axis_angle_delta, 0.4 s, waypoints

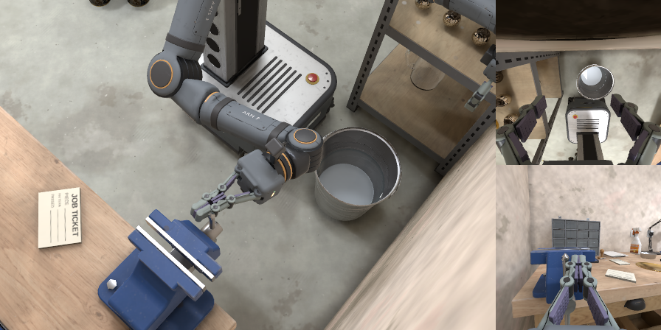R 401 -645 990, -19 -95 25, -98 20 0, 0. L 622 76 715, 0 0 -100, 0 -100 0, 106. Camera 631 -816 1795, -26 32 -91, 75 66 2

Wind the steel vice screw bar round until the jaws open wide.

right position: 8.3 0.3 -7.0; rotation: -0.41 0.63 0.66 0.8
left position: 0.1 -0.1 -0.1; rotation: -0.17 0.98 0.03 0.1
